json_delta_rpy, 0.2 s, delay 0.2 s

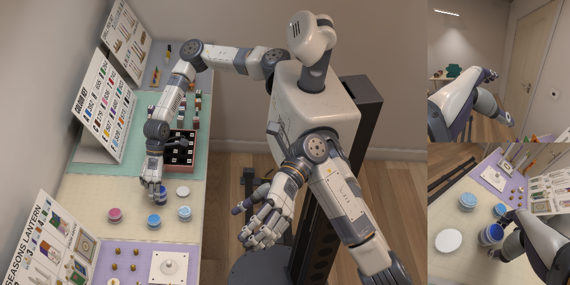R 495 -130 856, 0 -1 -100, 31 95 -1, 58, tips 15 10 124, 24 83 125, 6 83 125, -10 41 64, -22 39 59. L 374 465 1403, 81 18 -56, -10 -90 -43, 96, tips 15 12 123, 21 -106 124, 4 -106 125, -13 -107 122, -28 -104 102. Base. Camera 574 1041 2192, -17 -71 -69, -98 20 3

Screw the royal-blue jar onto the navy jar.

{"right": {"position": {"x": 0.2, "y": 0.6, "z": 0.3}, "rotation": {"roll": 0.0, "pitch": 0.4, "yaw": 19.8}}}
